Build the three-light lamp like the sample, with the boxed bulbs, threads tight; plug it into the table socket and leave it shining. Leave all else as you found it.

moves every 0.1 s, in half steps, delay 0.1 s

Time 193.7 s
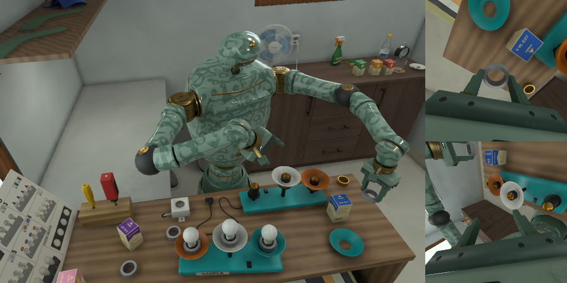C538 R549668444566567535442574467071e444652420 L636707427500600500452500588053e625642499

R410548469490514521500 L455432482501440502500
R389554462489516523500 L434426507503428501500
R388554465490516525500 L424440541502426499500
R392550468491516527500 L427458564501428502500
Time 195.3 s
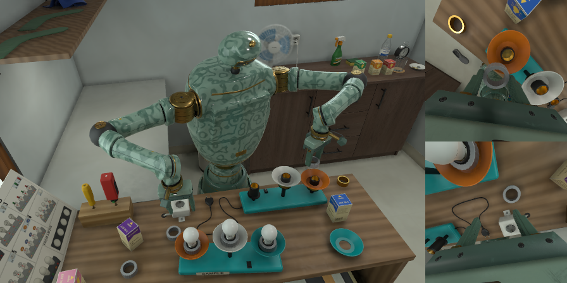C538 R460714414508600501400508498071e397650454 L594702467500600500422500438053e641641523

R472556494500506513500
R492532497499502507500
hold
hold
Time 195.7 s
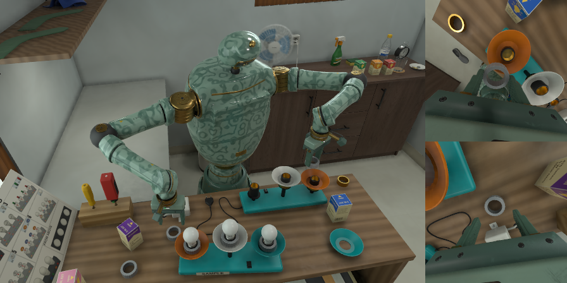C538 R455724412499600501400499502071e398652453 L594702467500600500422500438053e641641523

hold
R501500502
hold
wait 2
R501528493499500498492
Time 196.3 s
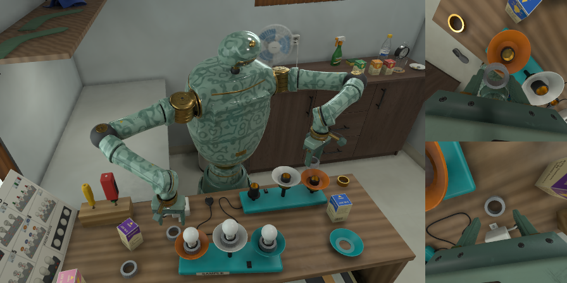C538 R455724412499600500400499502071e398652453 L593702467500600500422500438053e641641523

R504554489499502498491
R501554493
R499538498
R499524503
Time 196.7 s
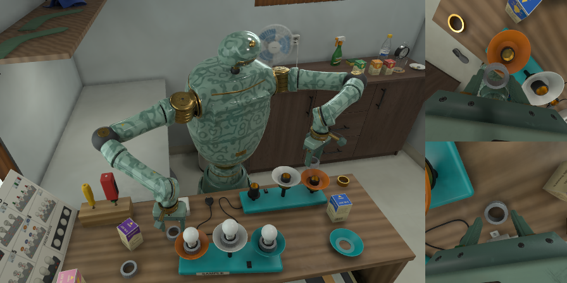C538 R455734411500600500400500503062e400654450 L594702467500600500422500438053e641641523

R501512502
hold
hold
R500498500500500500487
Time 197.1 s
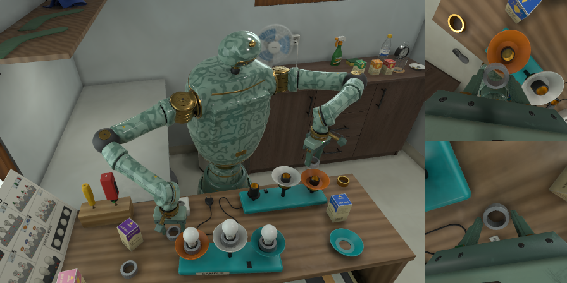C538 R455736411500600500400500503062e400655450 L594702467500600500422500438053e641641523

hold
hold
hold
R499498503500500500495
hold
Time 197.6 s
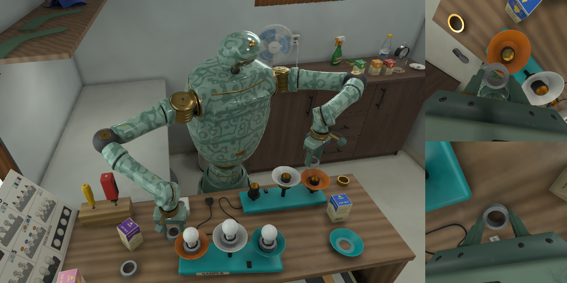C538 R455736411500600500400500503053e400655450 L593702467500600500422500438053e641641523

R500500500
R500500500
hold
L501502497
L507516470
